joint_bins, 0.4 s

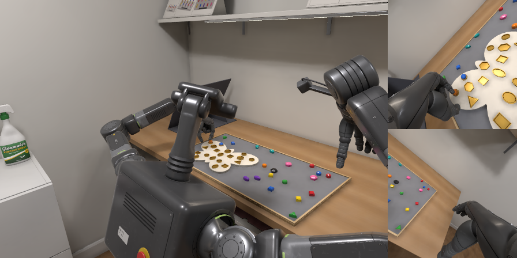R joints 150 60 -67 110 -81 112 -128, 435 -275 245, 0 0 -100, 100 0 0, 96, tips 15 -12 123, 21 106 124, 4 106 125, -13 107 122, -28 104 102. L joints 125 78 -83 101 91 -73 9, 567 400 47, 0 0 -100, -97 26 0, 16, tips 14 -25 124, 15 -68 126, 7 -44 72, -10 -40 66, -22 -39 59. Torso joints 70. Base. Camera -215 -515 561, 58 73 -36, 77 -63 -6

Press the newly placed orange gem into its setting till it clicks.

128 128 128 128 128 128 128 255 128 128 128 128 128 128 128 128 128 128 128 128 128 128 128 130 125 130 126 129 124 128 55 128 130 128 128 124 128 128 129 129 128 128 128 128 128 128 128 128 128 128
